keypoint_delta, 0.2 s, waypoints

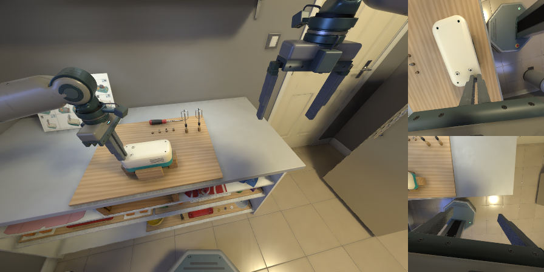R 225 213 314, 0 100 0, 100 0 0, 128. L -301 394 313, 0 100 0, 6 0 -100, 8. Base. Camera 1407, 0 69 73, 100 0 0

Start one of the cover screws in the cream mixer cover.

R500500500 L500502499486500514513499491 B500500500
